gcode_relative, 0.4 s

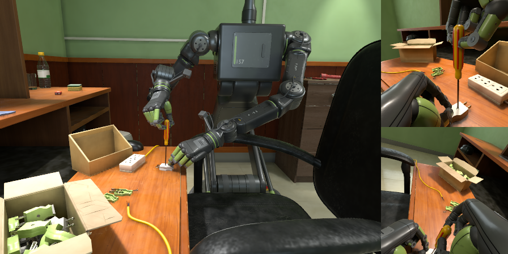R 394 -350 140, 20 25 -95, 88 -47 6, 6, tips 19 30 107, 19 56 108, 7 45 63, -10 43 56, -22 42 51. L 404 -331 28, -14 -67 -73, -80 51 -31, 0, tips 17 -38 120, 19 -49 124, 6 -45 63, -10 -43 56, -22 -42 51. Camera 1155 -299 342, -97 4 -24, 4 100 1

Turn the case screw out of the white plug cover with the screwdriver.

T1 G91 G1 X-1.7 Y0.6 Z0.2 A0.5 B0.1 C42.9 S0.0
